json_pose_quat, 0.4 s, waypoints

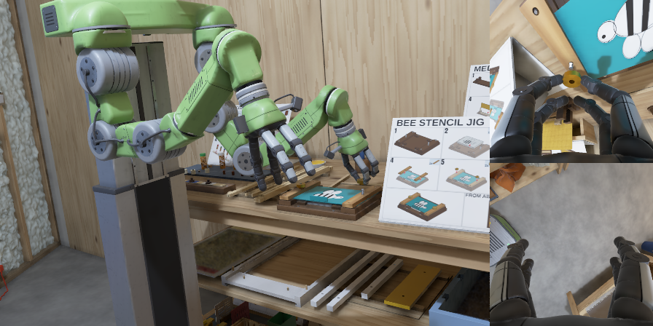R 580 -197 246, 34 0 -94, 83 -47 30, 126, tips 18 -74 147, 18 74 147, -18 74 147, -18 -74 147. L 463 370 100, 20 33 -92, -86 51 0, 24, tips 18 20 146, 18 -20 146, -18 -12 144, -18 11 144. Base. Camera 1096 -904 461, -64 74 -20, 77 63 -10
{"right": {"position": [0.580, -0.197, 0.246], "rotation": [0.090, 0.844, 0.507, 0.149], "gripper": 0.126, "thumb": [0.018, -0.074, 0.147], "index": [0.018, 0.074, 0.147], "middle": [-0.018, 0.074, 0.147], "ring": [-0.018, -0.074, 0.147]}, "left": {"position": [0.463, 0.370, 0.100], "rotation": [0.170, -0.485, 0.853, 0.095], "gripper": 0.024, "thumb": [0.018, 0.020, 0.146], "index": [0.018, -0.020, 0.146], "middle": [-0.018, -0.012, 0.144], "ring": [-0.018, 0.011, 0.144]}, "base": [0.000, 0.000, 0.000]}

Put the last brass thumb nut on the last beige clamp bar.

{"left": {"position": [0.464, 0.369, 0.096], "rotation": [0.173, -0.484, 0.853, 0.094], "gripper": 0.008, "thumb": [0.019, 0.013, 0.144], "index": [0.018, -0.011, 0.143], "middle": [-0.018, -0.011, 0.143], "ring": [-0.018, 0.011, 0.143]}, "base": [0.000, 0.000, -0.001]}
